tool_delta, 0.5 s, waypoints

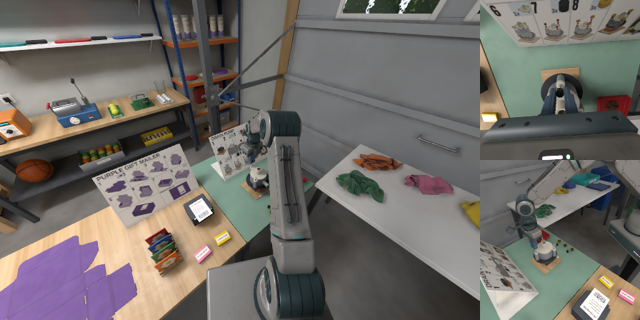R 70 640 686, 0 100 0, 78 0 63, 15. Base. Camera 822, 0 68 73, 100 0 0

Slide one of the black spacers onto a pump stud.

R496500512500500500485 B500500500
